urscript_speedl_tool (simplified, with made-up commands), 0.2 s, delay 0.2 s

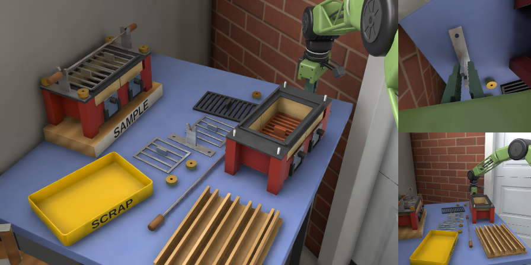R 329 772 1182, 0 100 0, -57 0 -82, 15. Base. Camera 797, 1 60 80, 100 -1 0

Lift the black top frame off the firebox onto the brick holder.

speedl(in_tool([0.000, 0.000, -0.065, 0.00, 0.00, 0.00]), a=5)
rq_move(218)
set_base([0.000, 0.000, 0.00])
